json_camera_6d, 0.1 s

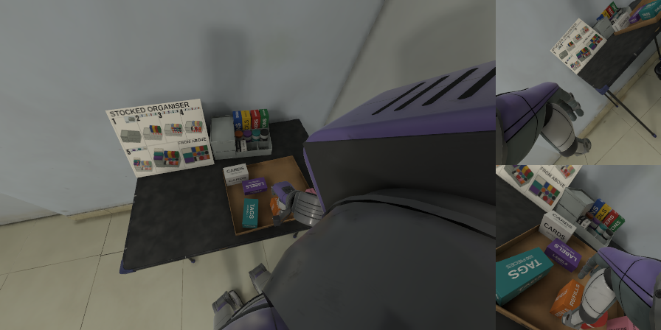R 111 139 617, 0 58 82, -26 -79 56, 43, tips 15 7 125, 15 86 126, 6 44 74, -10 40 66. L -467 470 325, -18 39 90, 2 92 -39, 40, tips 15 -19 124, 24 -74 125, 6 -75 125, -10 -40 66. Base. Head -35 55. Camera 1417, 0 -57 -82
{"right": {"position": [0.111, 0.139, 0.617], "rotation": [-0.967, 0.209, -0.146, -0.255, -0.790, 0.557], "gripper": 0.043, "thumb": [0.015, 0.007, 0.125], "index": [0.015, 0.086, 0.126], "middle": [0.006, 0.044, 0.074], "ring": [-0.010, 0.040, 0.066]}, "left": {"position": [-0.467, 0.470, 0.325], "rotation": [0.983, 0.050, 0.174, 0.022, 0.921, -0.389], "gripper": 0.040, "thumb": [0.015, -0.019, 0.124], "index": [0.024, -0.074, 0.125], "middle": [0.006, -0.075, 0.125], "ring": [-0.010, -0.040, 0.066]}, "base": [0.000, 0.000, 0.000], "head": [-0.610, 0.961]}

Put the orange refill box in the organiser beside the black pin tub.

{"right": {"position": [0.111, 0.147, 0.628], "rotation": [-0.966, 0.213, -0.150, -0.260, -0.791, 0.553], "gripper": 0.043, "thumb": [0.015, 0.007, 0.125], "index": [0.015, 0.087, 0.126], "middle": [0.006, 0.044, 0.074], "ring": [-0.010, 0.040, 0.066]}, "left": {"position": [-0.467, 0.470, 0.325], "rotation": [0.983, 0.050, 0.174, 0.022, 0.921, -0.389], "gripper": 0.040, "thumb": [0.015, -0.020, 0.124], "index": [0.024, -0.074, 0.125], "middle": [0.006, -0.075, 0.125], "ring": [-0.010, -0.040, 0.066]}, "base": [0.000, 0.000, 0.000], "head": [-0.609, 0.961]}
